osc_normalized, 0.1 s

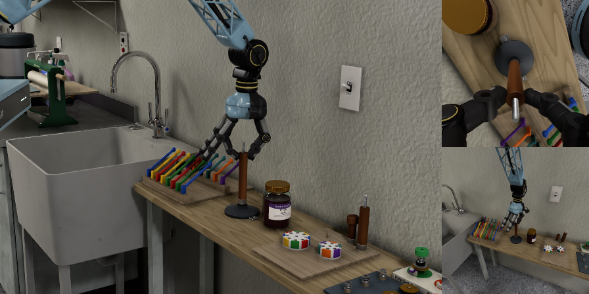R 760 165 179, -2 4 -100, -100 -6 2, 17, tips 0 -22 175, 30 108 170, 0 19 177, -30 108 170. Camera 580 -1423 612, 7 96 -25, 100 -7 1

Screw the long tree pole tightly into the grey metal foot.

[0.000, 0.000, 0.000, 0.000, 0.000, 0.000, 0.97, 0.000, 0.000, 0.000, 0.000, 0.000, 0.000, 0.000, 0.000, 0.000, 0.000, 0.000, 0.000]
